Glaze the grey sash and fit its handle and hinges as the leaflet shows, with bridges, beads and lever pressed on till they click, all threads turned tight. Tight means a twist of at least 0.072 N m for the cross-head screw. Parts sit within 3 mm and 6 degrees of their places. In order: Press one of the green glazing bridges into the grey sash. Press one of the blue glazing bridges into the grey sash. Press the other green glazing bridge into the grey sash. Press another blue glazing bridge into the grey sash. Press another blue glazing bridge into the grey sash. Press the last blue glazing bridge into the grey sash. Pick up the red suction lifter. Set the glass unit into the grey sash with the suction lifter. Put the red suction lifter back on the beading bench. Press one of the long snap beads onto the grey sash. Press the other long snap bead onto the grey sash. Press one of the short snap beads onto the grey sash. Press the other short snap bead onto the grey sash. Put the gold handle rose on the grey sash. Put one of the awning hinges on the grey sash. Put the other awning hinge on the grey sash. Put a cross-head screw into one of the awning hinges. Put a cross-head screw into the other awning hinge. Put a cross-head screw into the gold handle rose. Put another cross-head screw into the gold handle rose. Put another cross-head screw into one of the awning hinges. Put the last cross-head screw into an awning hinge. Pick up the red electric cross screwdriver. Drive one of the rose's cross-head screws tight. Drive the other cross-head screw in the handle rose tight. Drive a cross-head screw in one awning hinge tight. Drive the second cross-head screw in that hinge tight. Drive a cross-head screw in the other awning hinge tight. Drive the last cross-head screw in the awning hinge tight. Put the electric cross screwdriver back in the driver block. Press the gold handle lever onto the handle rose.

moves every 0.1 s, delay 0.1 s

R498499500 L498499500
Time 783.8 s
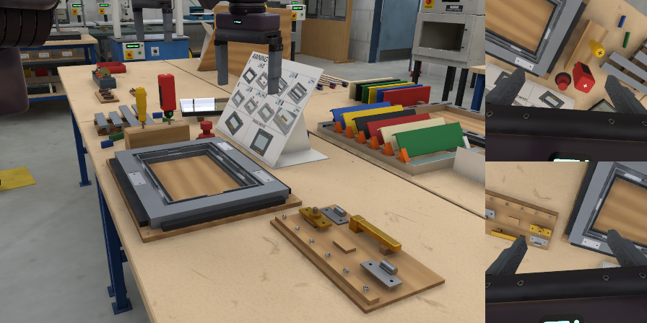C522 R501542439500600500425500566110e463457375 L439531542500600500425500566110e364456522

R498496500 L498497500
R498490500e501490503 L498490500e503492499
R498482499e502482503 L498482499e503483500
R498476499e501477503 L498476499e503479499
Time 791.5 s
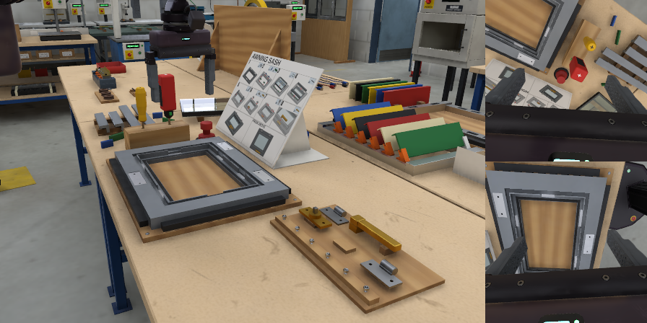C522 R469551459500600500417500445110e483462389 L437518544499600500425499566110e362440525

L471543522500499500500
L471545522500499500460
L471546521500499500460e483528525
L471547521500499500460e482534526
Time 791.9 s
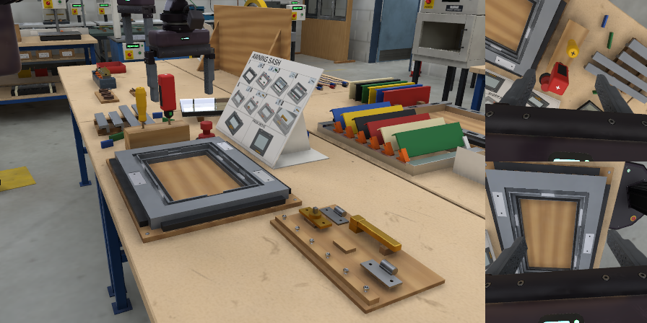C522 R469551459500600500417500445110e483463389 L425537553500600500424500565074e352448537

L472547522500499500466e484533522
L472547522e484535519
L472548520500499499500e485535516
L472548520e485535513
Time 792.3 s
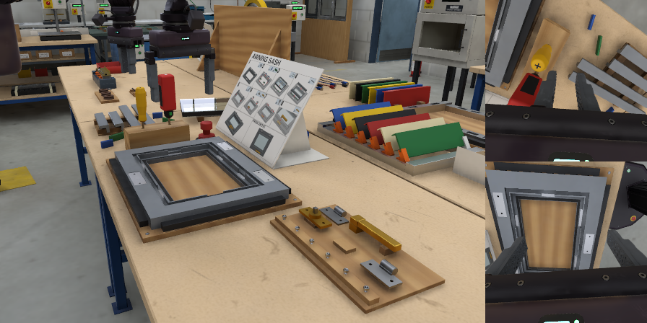C522 R469551459500600500417500445110e483463389 L413559563500600500423500564026e344463547

L473548520501499500500e487537511
L474548520501498500500e491535508
L475546519
L478545516
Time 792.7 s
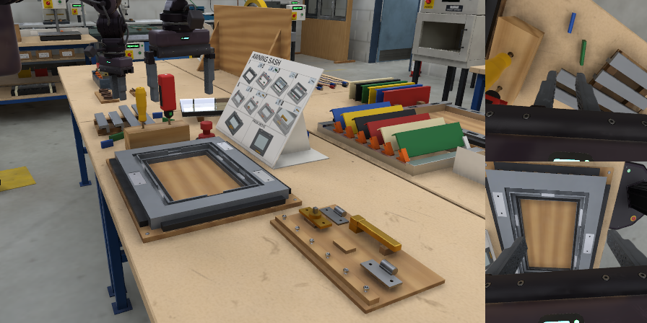C522 R469550459500600500417500445110e483463389 L401581572500600500421500562026e337479552

L486543510500499500500
L494540503
L499531500
L500521499
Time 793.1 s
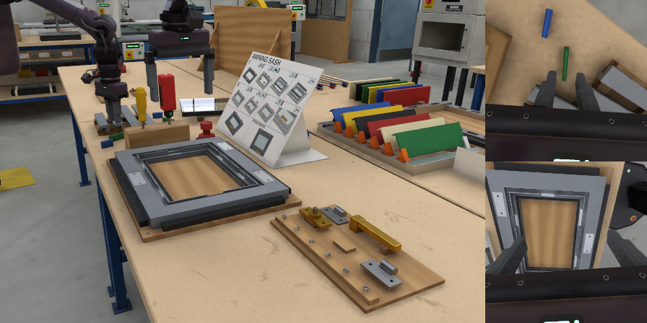C522 R469550459500600500417500445110e483463389 L395601577500600499421500561026e337489553

L500509499
L499502499
hold
hold
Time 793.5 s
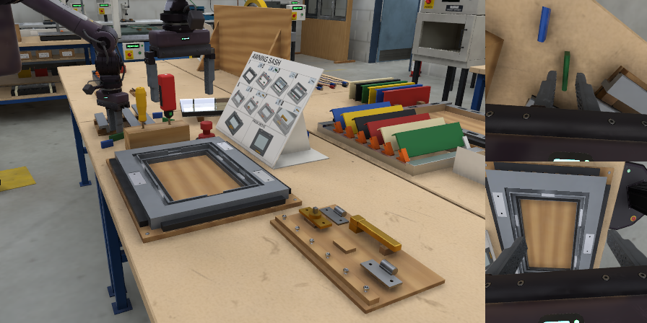C522 R469551459500600500417500445110e483463389 L395607578500600500421500561026e339493553

hold
hold
L499498498
hold
hold
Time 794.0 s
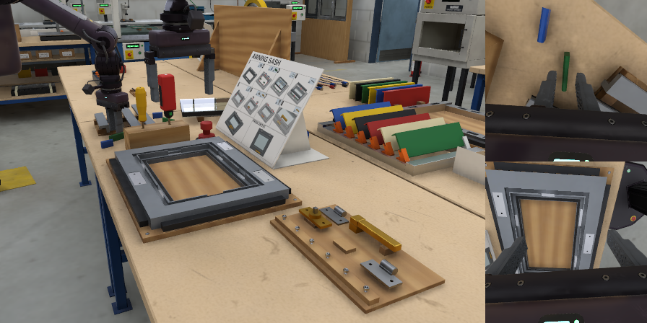C522 R469551459500600500417500445110e483463389 L395607577500600500421500561026e339493553

hold
L499503499
L500508499500499499500
L500509499
L499507499
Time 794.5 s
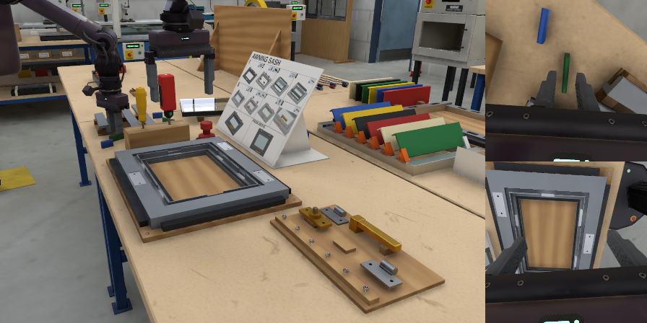C522 R469551459500600500417500445110e483463389 L395608577500600500420501560026e339494553

L500503499
hold
hold
hold
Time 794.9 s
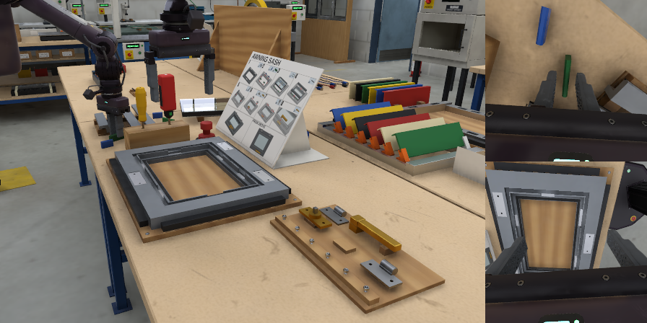C522 R469551459500600500417500445110e483463389 L395610577501600500420501560026e340495553

L498499499501500500474
hold
L499500500500500500500
hold
hold
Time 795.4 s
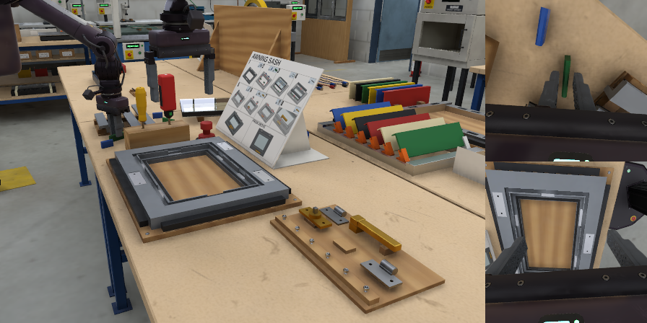C522 R469551459500600500417500445110e483463389 L395611577501600500420500560011e339495553

L499499499
L499493499
L499483499
L498472496500505500500
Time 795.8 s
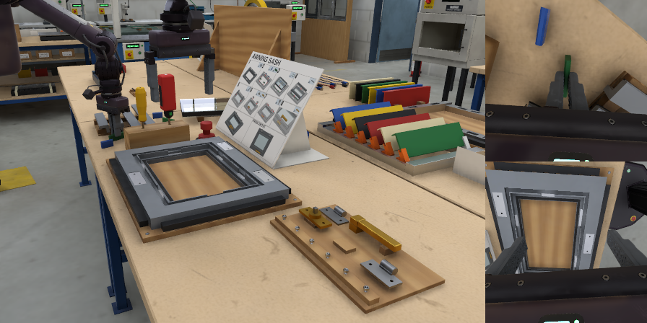C522 R469551459500600500417500445110e483463389 L395610577501600500420500560006e339495553

L496462491500514500500
L493464484500521500500
L489476475500526501500
L485487463500530501500
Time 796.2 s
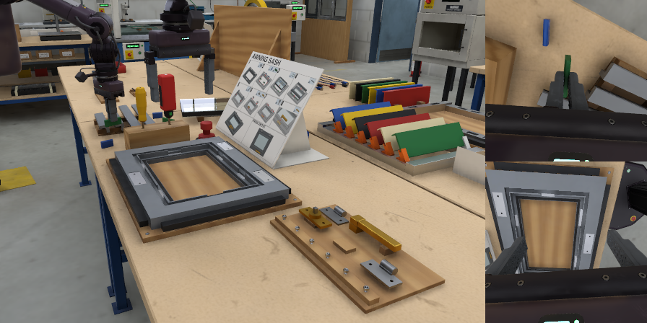C522 R469551459500600500417500445110e483463389 L393595574501600500433500574006e332486553

L482492451499532501500e480496499
L486495444499533501500e483505500
L498496443500533500500
L513498447500533500500
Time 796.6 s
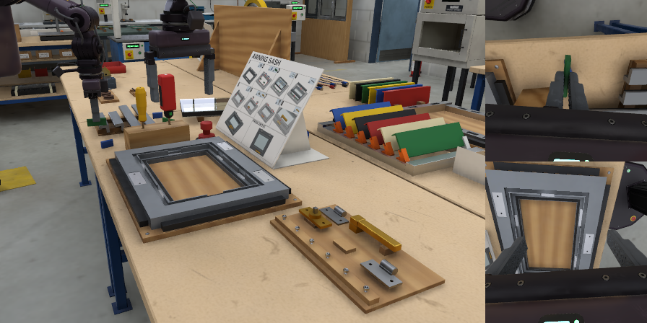C522 R469550459500600500417500445110e483462389 L387591553500600500476500597006e323484553

L526500453500533501500
L535499456500534500500e550498497
L539499456499534500500e554497493
L540499458500533500500e555499489
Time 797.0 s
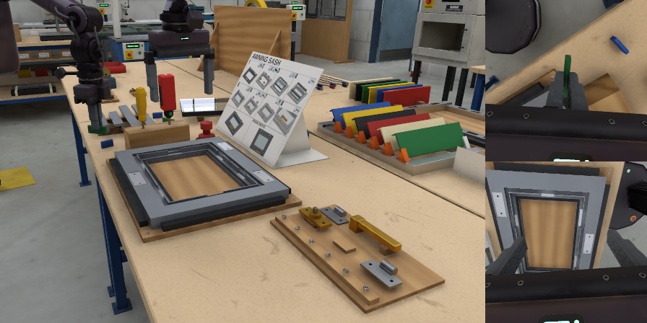C522 R469551459500600500417500445110e483462389 L397591532500600500528500596006e338484553

L539500461500531500500e553500485
L542503463500531499500e555502478
L548504465500529499500e553504474
L545505469500526500500e547505473
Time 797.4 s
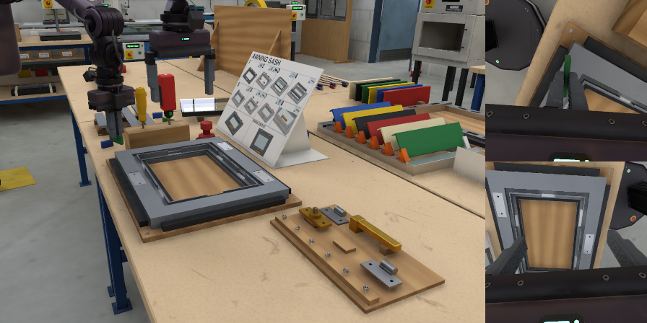C522 R469551459500600500417500445110e483463389 L416592514499600501571500571006e362484546

L533506477500522500500e536504475
L521510486500515499500
L509515494
L502513498
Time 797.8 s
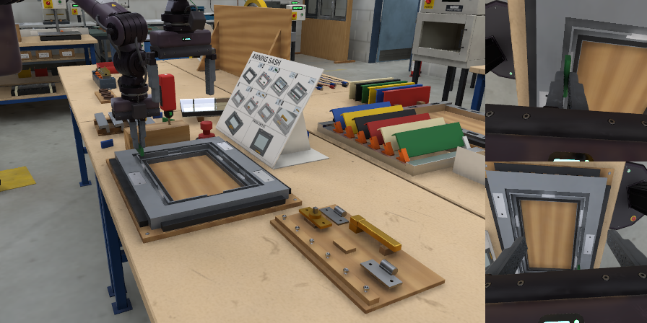C522 R469551459500600500417500445110e483462389 L433595504499600501590500544006e379486535

L499506500
hold
L499500500
hold
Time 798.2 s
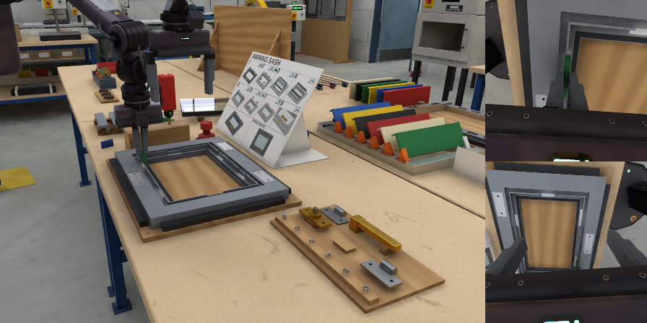C522 R469551459500600500417500445110e483462389 L434599503500600501590500543006e380488535

L499501500502500501500
L499503501505500503500
L499504500506500503500
L499504499
